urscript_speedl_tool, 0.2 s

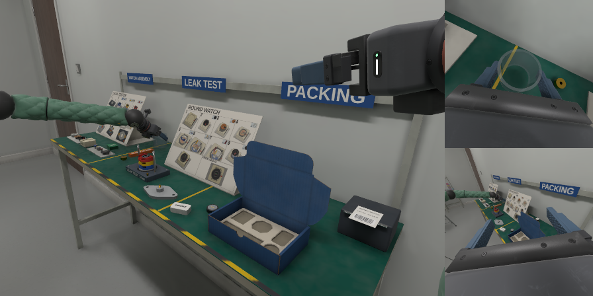R 147 1 310, -19 11 98, 97 -15 21, 110. L -337 376 1321, 37 64 68, 88 0 -48, 77. Base. Camera 438, 0 31 95, 100 -1 0

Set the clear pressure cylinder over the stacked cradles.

speedl(in_tool([0.001, -0.002, -0.002, 0.00, 0.00, 0.00]), a=5) # right
rq_move(0) # right
speedl(in_tool([0.031, 0.066, -0.202, -0.14, -0.01, 0.10]), a=5) # left
rq_move(100) # left
set_base([0.000, 0.000, 0.00])
